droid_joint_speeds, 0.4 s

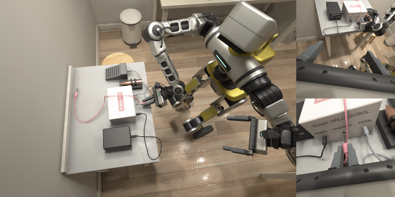R joints 101 6 -127 113 -138 89 137, 466 -52 49, 79 -21 -58, -26 -96 -1, 13. L joints -27 61 79 142 -61 87 -3, 271 284 279, 57 -55 -61, -68 -73 2, 110. Torso joints 325. Base. Camera 630 281 903, -20 -37 -91, -91 42 3

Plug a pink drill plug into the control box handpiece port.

[0.01, 0.01, -0.01, -0.05, 0.01, -0.04, -0.07, 1.00, 0.00, 0.00, 0.00, 0.00, 0.00, 0.00, 0.00, 0.00, 0.000, 0.000, 0.000, 0.000]
